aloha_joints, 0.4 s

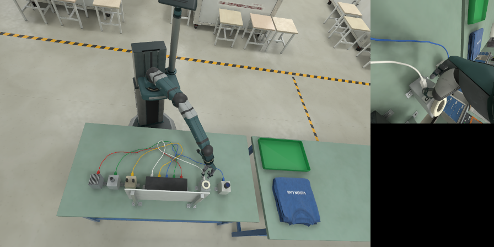R joints -17 69 47 32 -78, 807 196 901, 47 -47 -74, 22 88 -42, 18, tips 16 24 124, 15 71 125, 6 44 70. Torso joints 660. Base. Camera 1080 -235 2248, -45 26 -85, 29 95 14
[-0.295, 1.198, 0.820, 0.559, -1.353, 0.19, 0.016, 0.024, 0.124, 0.015, 0.071, 0.125, 0.006, 0.044, 0.070, 0.660, 0.000, 0.000, 0.000]

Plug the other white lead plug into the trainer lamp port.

[-0.315, 1.116, 0.902, 0.562, -1.351, 0.18, 0.015, 0.025, 0.125, 0.015, 0.070, 0.125, 0.006, 0.043, 0.074, 0.660, 0.000, 0.000, 0.001]
